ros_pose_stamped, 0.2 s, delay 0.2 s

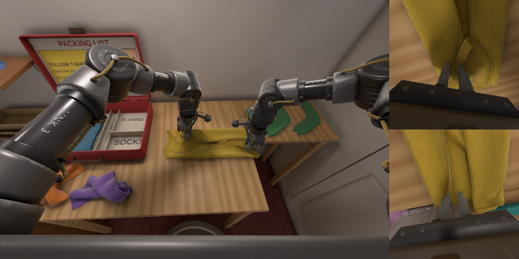R 507 -246 24, -2 -1 -100, 100 4 -2, 20. L 561 32 28, -5 2 -100, -90 42 5, 20. Base. Head 0 52. Camera 126 0 626, 62 0 -79, 0 -100 0
right_pose: {position: {x: 0.5069, y: -0.2459, z: 0.0235}, orientation: {x: -0.693, y: -0.720, z: 0.010, w: 0.006}}
right_gripper: {position: 0.0196}
left_pose: {position: {x: 0.5605, y: 0.0317, z: 0.0284}, orientation: {x: 0.536, y: -0.844, z: -0.021, w: 0.016}}
left_gripper: {position: 0.0205}
base: {forward: 0.0000, left: 0.0000, turn_left: 0.000}
head: {pan: 0.002, tilt: 0.906}

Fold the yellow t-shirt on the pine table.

right_pose: {position: {x: 0.5234, y: -0.2461, z: 0.0235}, orientation: {x: -0.694, y: -0.720, z: 0.006, w: 0.002}}
left_pose: {position: {x: 0.5766, y: 0.0235, z: 0.0284}, orientation: {x: 0.532, y: -0.846, z: -0.014, w: 0.010}}
base: {forward: 0.0002, left: 0.0000, turn_left: 0.000}
